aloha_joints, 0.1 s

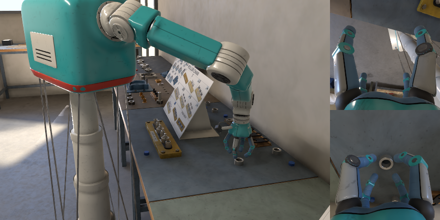R joints 33 67 -67 86 73 -57 11, 378 -465 53, -1 -1 -100, 96 28 -2, 48, tips 0 -31 123, 31 0 123, 0 31 123, -31 0 123. L joints 53 59 -68 129 -110 86 19, 323 227 222, -1 0 -100, 50 -87 -1, 126, tips 0 73 123, 73 0 123, 0 -73 123, -73 0 123. Torso joints 668. Base. Camera -523 -1038 597, 64 69 -34, 74 -68 -1
[0.925, 1.037, -1.180, 2.248, -1.915, 1.507, 0.324, 1.00, 0.000, 0.073, 0.123, 0.073, 0.000, 0.123, 0.000, -0.073, 0.123, -0.073, 0.000, 0.123, 0.571, 1.176, -1.164, 1.499, 1.269, -0.996, 0.192, 0.38, 0.000, -0.031, 0.123, 0.031, 0.000, 0.123, 0.000, 0.031, 0.123, -0.031, 0.000, 0.123, 0.668, 0.000, 0.000, 0.000]

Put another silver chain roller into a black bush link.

[0.925, 1.037, -1.180, 2.248, -1.915, 1.507, 0.324, 1.00, 0.000, 0.073, 0.123, 0.073, 0.000, 0.123, 0.000, -0.073, 0.123, -0.073, 0.000, 0.123, 0.567, 1.168, -1.164, 1.483, 1.260, -0.987, 0.202, 0.38, 0.000, -0.031, 0.123, 0.031, 0.000, 0.123, 0.000, 0.031, 0.123, -0.031, 0.000, 0.123, 0.668, 0.000, 0.000, 0.000]
